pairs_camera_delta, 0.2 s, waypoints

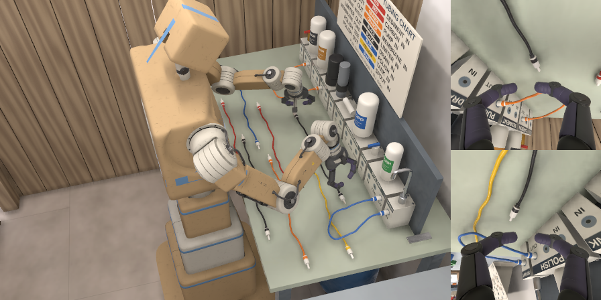R 421 113 1683, 43 75 51, 73 -62 29, 26, tips 0 -21 130, 0 21 131. L 301 -186 1964, 26 31 92, -97 3 26, 26, tips 0 22 130, 0 -21 130. Base. Camera 1428, -7 -67 -74

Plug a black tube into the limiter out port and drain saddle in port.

R: position x=-2 y=+7 z=+3 rotation rx=+0.6 ry=+5.6 rz=+6.4 grip=+1 thumb thumb_x=+0 thumb_y=+0 thumb_z=+0 index index_x=+0 index_y=+0 index_z=+0 | L: position x=-3 y=+3 z=+5 rotation rx=-0.6 ry=-5.0 rz=-6.2 grip=+1 thumb thumb_x=+0 thumb_y=+0 thumb_z=+0 index index_x=+0 index_y=+0 index_z=+0
